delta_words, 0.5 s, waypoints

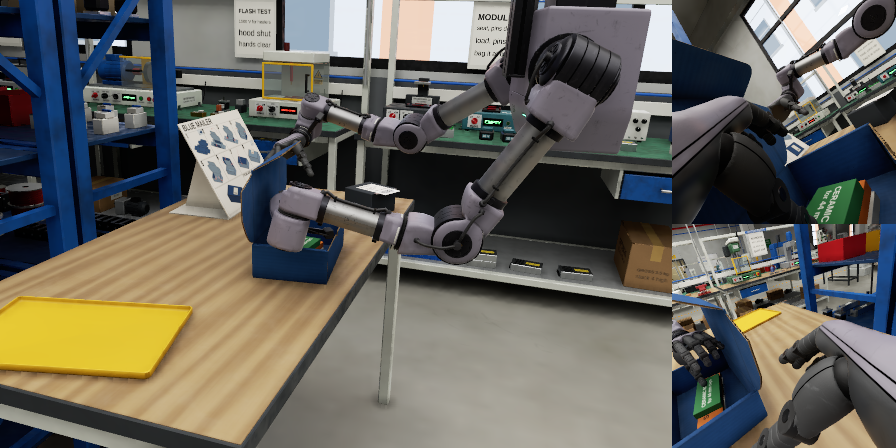R -107 337 1507, 26 65 -71, -90 -10 -42, 91, tips 15 -7 125, 25 96 127, 5 101 125, -16 101 122, -38 95 107. L -75 401 1263, 0 65 76, 9 75 -65, 91, tips 15 5 125, 25 -101 126, 5 -101 126, -16 -101 122, -39 -97 106. Base. Camera 498, 1 30 95, 100 -4 0

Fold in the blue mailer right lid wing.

R right 39 near 46 tipaway 0 open 1t500500500i501504498m500500500r500500500l499503498 L right 3 down 11 near 3 tipaway 0 open 5t493526489i500501500m500500500r500501500l500499499 B500500500
